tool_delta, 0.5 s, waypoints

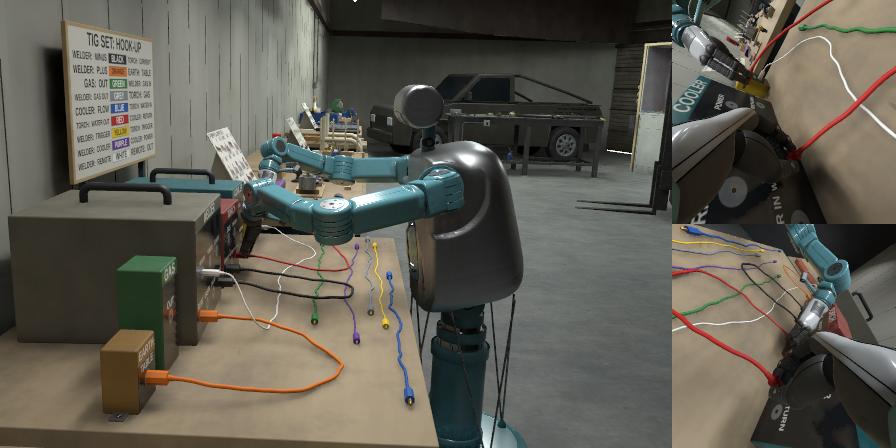R -214 402 1993, -16 99 0, -6 -1 -100, 11, tips 15 32 124, 23 58 125, 7 58 125. L -244 469 1785, -31 95 -2, 7 0 -100, 9, tips 16 -35 124, 25 -59 125, 7 -59 125. Base. Camera 1324, 1 21 98, 100 -3 0

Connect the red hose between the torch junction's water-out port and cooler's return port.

R500500500500500500489t502519493i499492497m499490495 L505501498499500500491t500476490i496515494m499511495 B500500500
